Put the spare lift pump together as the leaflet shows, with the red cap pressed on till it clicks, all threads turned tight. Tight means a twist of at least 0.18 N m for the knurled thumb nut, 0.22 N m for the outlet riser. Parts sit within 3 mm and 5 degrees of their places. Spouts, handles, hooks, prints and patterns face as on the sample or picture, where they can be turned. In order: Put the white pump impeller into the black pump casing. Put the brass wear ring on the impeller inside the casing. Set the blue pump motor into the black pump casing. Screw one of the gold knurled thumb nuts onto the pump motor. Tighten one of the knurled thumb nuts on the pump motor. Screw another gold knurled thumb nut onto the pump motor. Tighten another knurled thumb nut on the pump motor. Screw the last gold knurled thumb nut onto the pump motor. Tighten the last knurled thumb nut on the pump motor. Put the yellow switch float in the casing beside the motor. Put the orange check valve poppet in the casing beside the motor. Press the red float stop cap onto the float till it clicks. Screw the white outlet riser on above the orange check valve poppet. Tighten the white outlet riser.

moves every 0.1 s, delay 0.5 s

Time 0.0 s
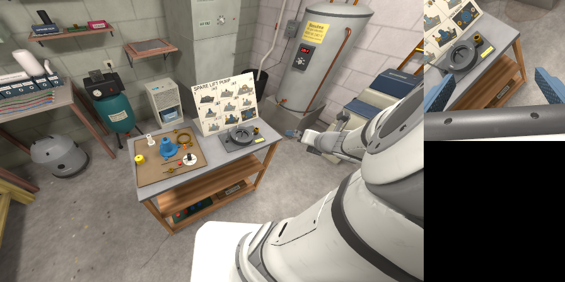C547 R592611353502566575594524477110e540513258

hold
B502500505
B508500519
R500500501 B515501540
R499501502 B521501560
R499500501 B524501574
R499500500 B526501583
B524502584
B519501577
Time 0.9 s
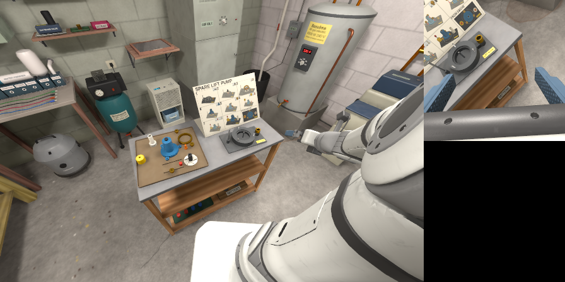C547 R592611353502566575594524477110e539513258

B512502559
hold
hold
R502499498
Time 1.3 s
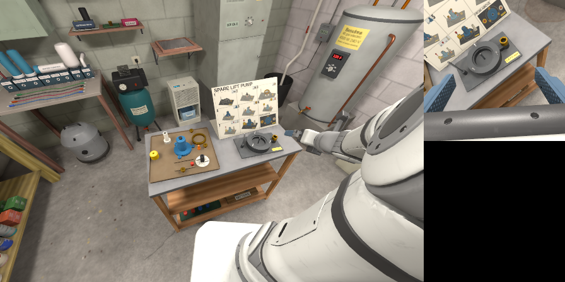C547 R591611353502566575594524477110e540513257

hold
hold
R501500500
hold
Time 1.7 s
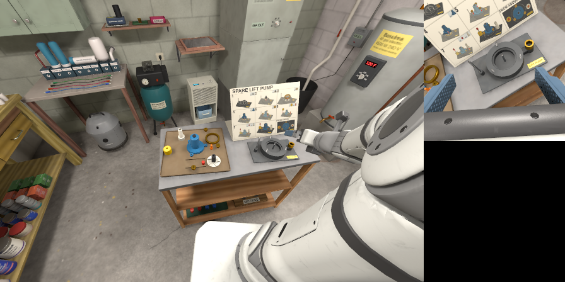C547 R591611353502566575594524477110e539513258

hold
hold
R492496501497497500500 B500500500
R482494502494493500500
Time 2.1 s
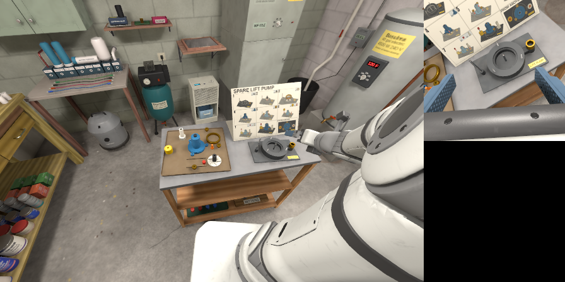C547 R592611353502566575594524477110e539513258

R468500504493489498500
R458509506493486497460
R452515507493484497460
R451519507494484497460
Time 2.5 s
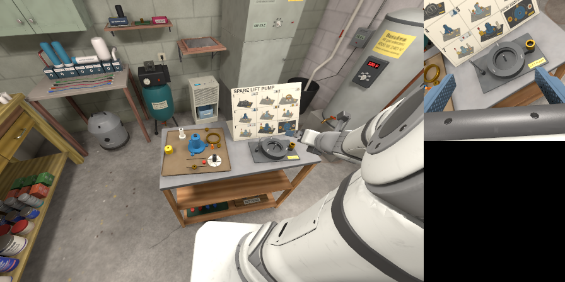C547 R590610353501567574595523478110e539513257

R452521507495485496460
R453521506496485496460
R454521507497485496466
R455522507497485496500
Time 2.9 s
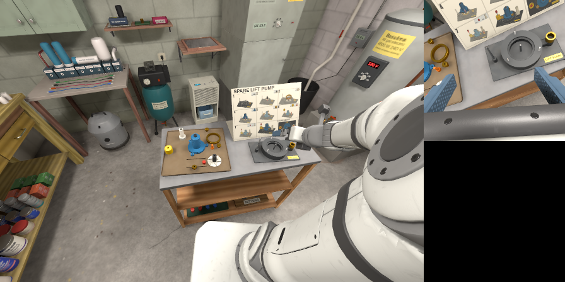C547 R574613355490575566598518495099e538513255

R456523507497486496500
R457523506498486496500
R459523507499487497500
R462524507500488497500
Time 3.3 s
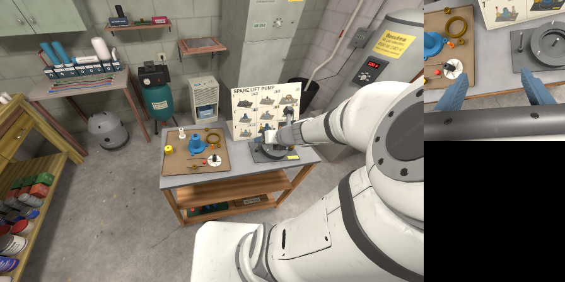C547 R554622359481580557598512516063e541513260

R464524508501489497500
R465525508501490498500
R468525508502491499500
R471526508503492500500
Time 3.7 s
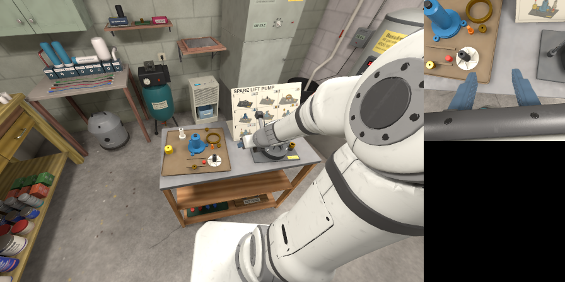C547 R535632362475583550593507535047e543514271

R475527509504493501500
R478527510505494502500
R484525509506496502500
R490521508506498502500
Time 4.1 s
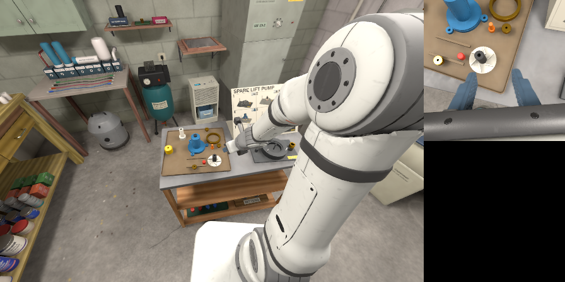C547 R520643365471583547587503549047e540517286

R496512504
R499504502501500501500
hold
R500499500
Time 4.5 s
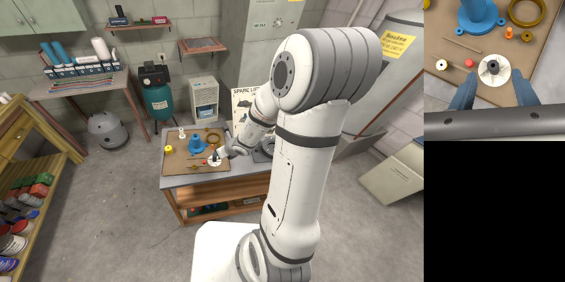C547 R511654369465579550583501556047e536523302

hold
hold
R497508504
R494517509
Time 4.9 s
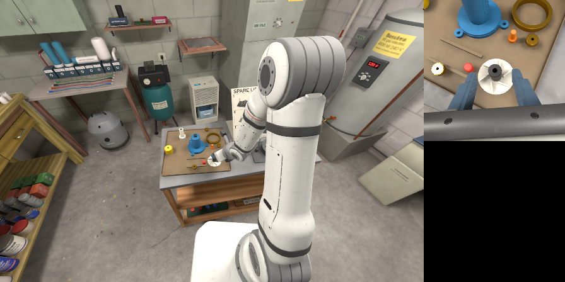C547 R510658371464577552582500557047e535525307

R493523510
R494523508
R495521506
R496518505
R498511503
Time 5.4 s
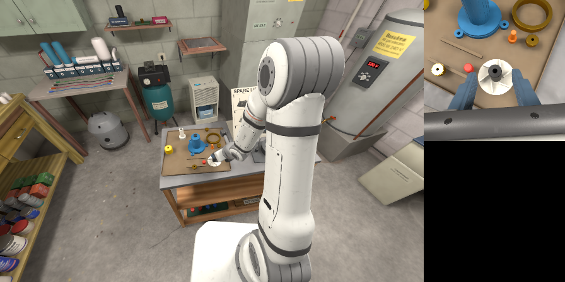C547 R509660372464577553583500556047e534528312

hold
hold
R500499500500500500471
hold
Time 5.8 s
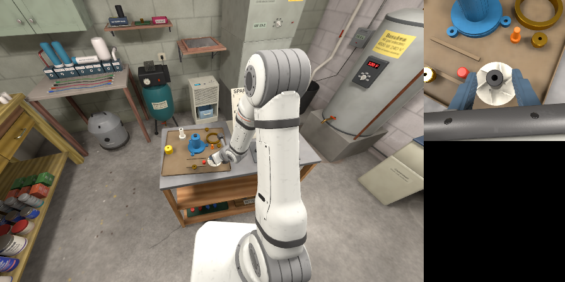C547 R507670375464577552583500556047e531535321

hold
hold
hold
hold
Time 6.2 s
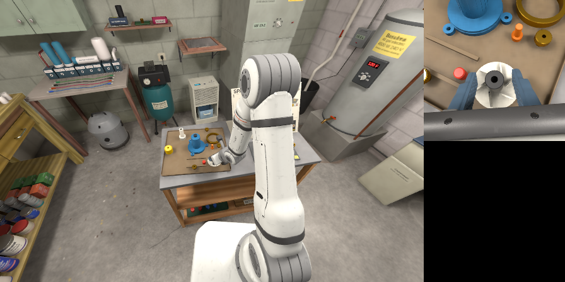C547 R506671376464577552583500556047e531536322

R501498500
R502490500
R506481499500501500500
R521475498
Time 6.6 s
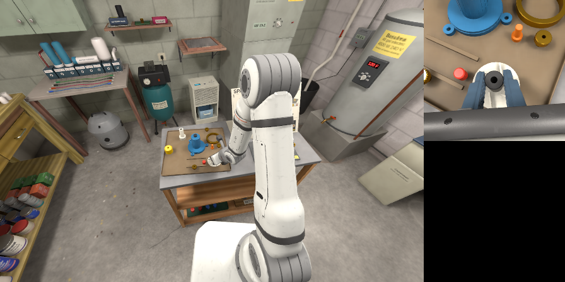C547 R506671376464577552582500557024e531536322

R537474498500502500500
R547477498500503500500
R550482497500503500500
R551485497500503500500
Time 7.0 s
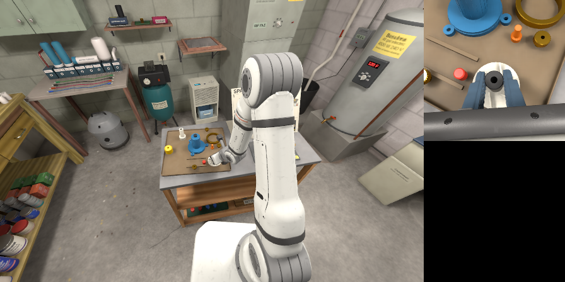C547 R507669376464577552583500556023e532533318

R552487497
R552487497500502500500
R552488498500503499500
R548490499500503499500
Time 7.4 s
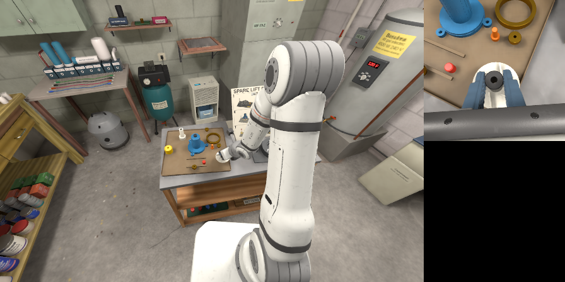C547 R523658375466577553584500554023e544526309

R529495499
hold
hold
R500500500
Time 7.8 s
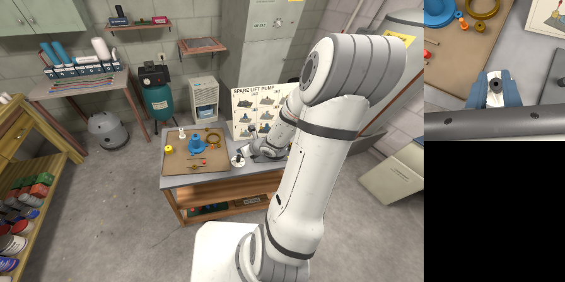C547 R545653373467577555586501551018e554523302

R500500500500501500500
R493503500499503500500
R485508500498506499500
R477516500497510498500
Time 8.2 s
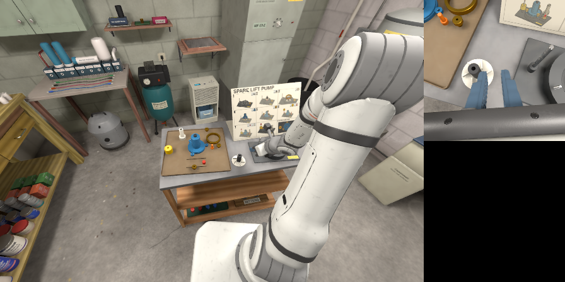C547 R555651373469577555587500549018e558523300

R473522499496512498529
R477521498497510499500
R485516499498507499500
R493509499
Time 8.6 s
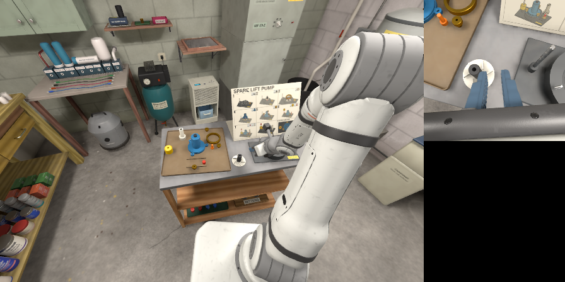C547 R554652373471578555589500546018e555523301

hold
hold
hold
hold
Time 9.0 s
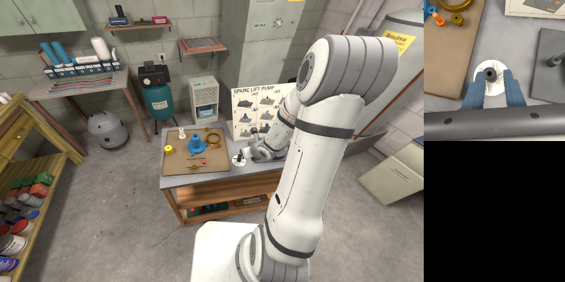C547 R544660372481581555594500533034e549526308

hold
R500501501
R499506503
R498513505
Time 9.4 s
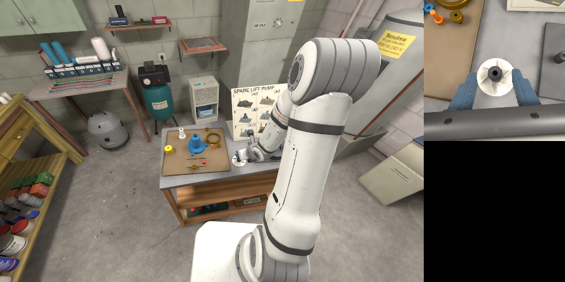C547 R543662372482581555595500531047e548526309

R498517506
R498518506
R499517505
R499514504
R499508503
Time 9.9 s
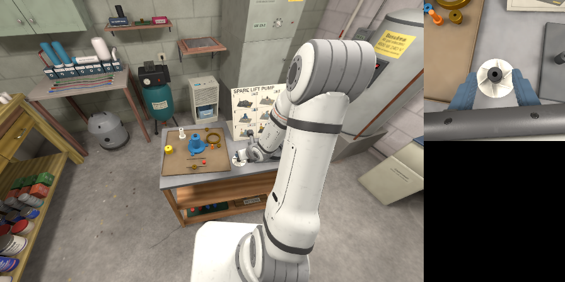C547 R542664374482581555595500531047e549528312

hold
hold
R500499499500501500471
hold
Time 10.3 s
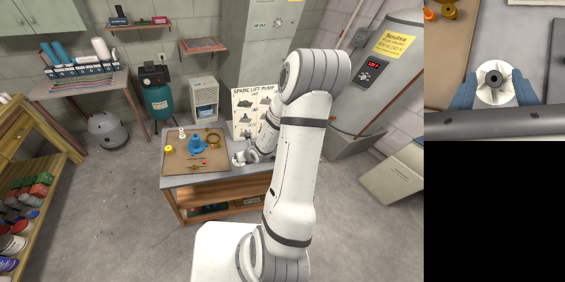C547 R542672376482581555595500531047e549534320

R500500500
hold
hold
hold
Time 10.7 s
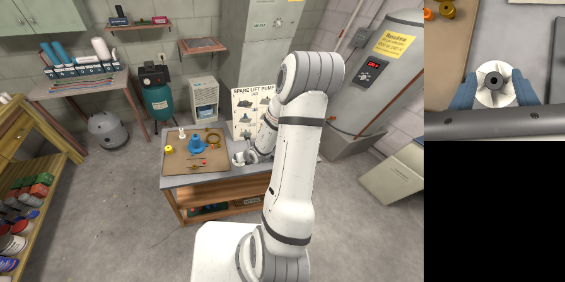C547 R542672376482581555595500530047e549534321

hold
hold
R500498500
R502489500
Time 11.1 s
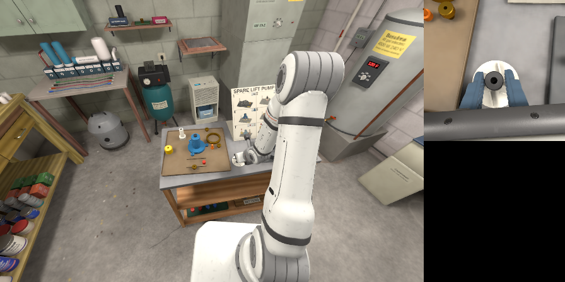C547 R542672376483581555595500530024e549534321

R505479499500499500500
R519471497500498500500
R533468496500497500500
R544470496500497500500
R548474496500497500500
R549479496500496500500
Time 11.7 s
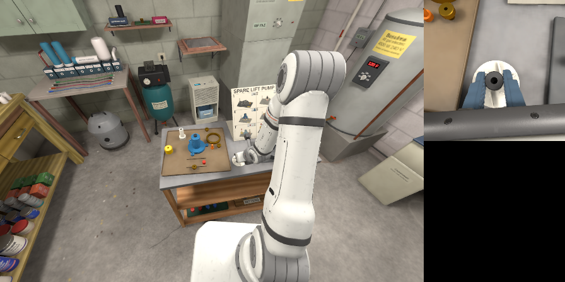C547 R542669376482581555595500530023e549531316

R549482496500496500500
R549485501500496499500
R547488506500496499500
R542494515500496500500
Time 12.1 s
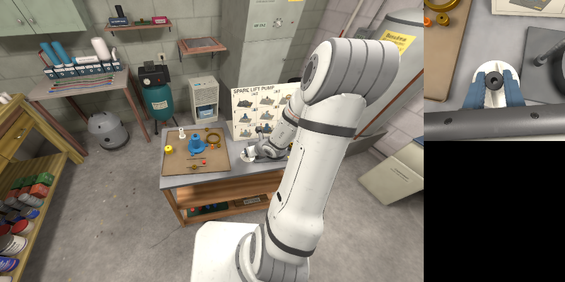C547 R554658375480581555594500534023e555526306

R536499523500497500500
R526506530
R517509532500499500500
R510510530
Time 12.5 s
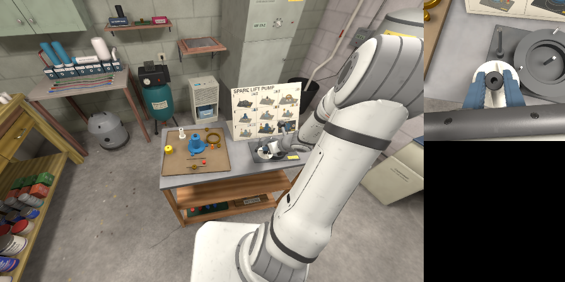C547 R578649374477581553592500540023e566525299

R505509526
R501505515
R500501505
hold
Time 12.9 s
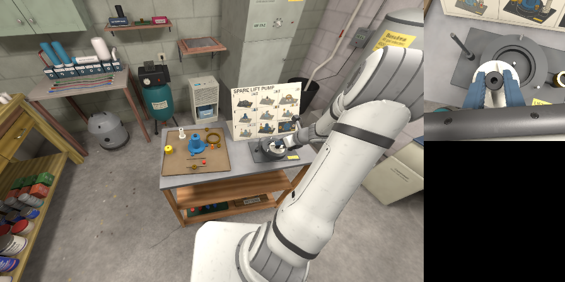C547 R592650384474582552590501543023e574531307

R500500499
hold
R501505500
R502510501
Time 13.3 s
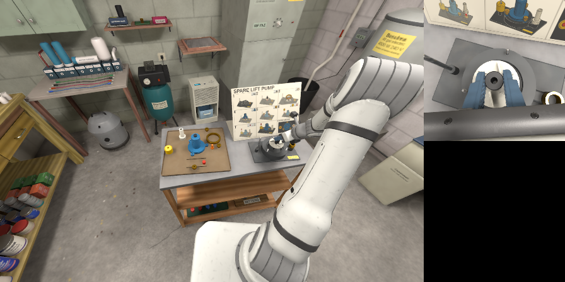C547 R594653393474582552590501544023e576535312

R501512501
R500513500
R500520499
R500526500
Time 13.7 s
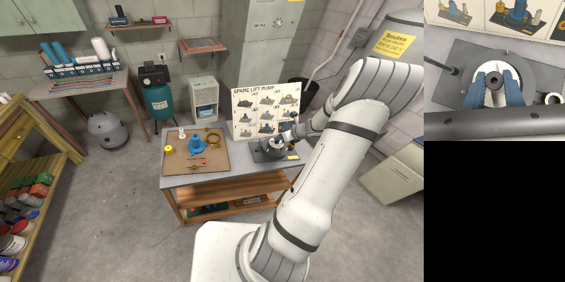C547 R594654393474581552590501544023e576536312

R500522500
R500514500
hold
hold
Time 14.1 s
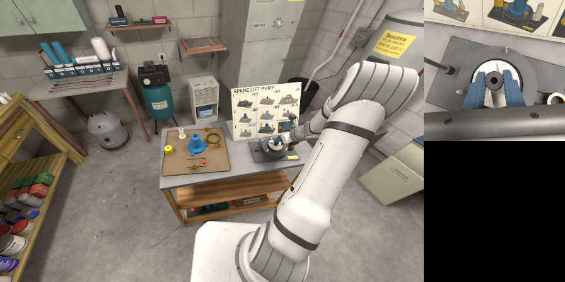C547 R595659393474581552590501544023e578538315

hold
R500503500500499500512
hold
hold
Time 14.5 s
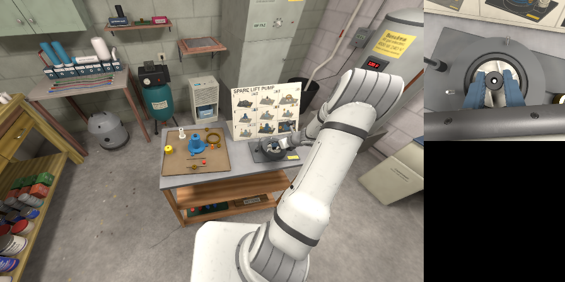C547 R595667393474581552590501544023e581543319

hold
R500492499500500499500
R500481500500499499500
R498470500499495499500
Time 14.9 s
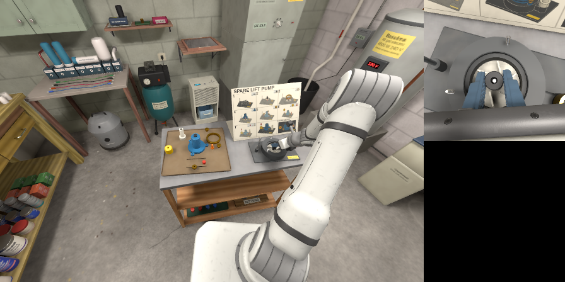C547 R595668393474581552590501544027e581543319

R494463500497488499500
R491462500495484498540
R488467500495483497540
R484472502496483496540
